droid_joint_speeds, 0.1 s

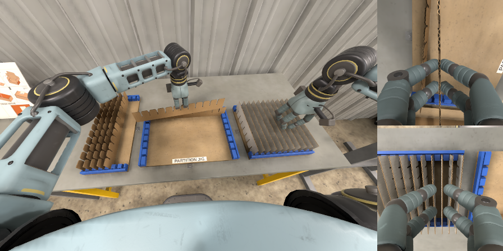R joints 23 97 -20 123 -83 89 120, 364 -379 202, -1 0 -100, -1 100 0, 9, tips 19 -12 131, 19 13 131, -19 13 131, -19 -13 131. L joints 86 10 -88 70 -94 89 -112, 520 2 147, -1 0 -100, -99 -13 0, 0, tips 19 6 130, 19 -8 130, -19 -7 130, -19 6 130. Torso joints 738. Base. Head -4 57. Camera 123 -7 593, 54 -4 -84, -7 -100 0

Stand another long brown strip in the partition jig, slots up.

[0.00, 0.00, 0.00, 0.00, 0.00, 0.01, 0.01, 0.92, 0.000, 0.000, 0.000, 0.000, 0.000, 0.000, 0.000, 0.000, 0.000, 0.000, 0.000, 0.000, -0.15, -0.22, -0.11, -0.26, -0.11, -0.17, -0.29, 1.00, 0.000, 0.000, 0.000, 0.000, 0.000, 0.000, 0.000, 0.000, 0.000, 0.000, 0.000, 0.000, 0.000, 0.000, 0.000, 0.00, 0.00, 0.00]
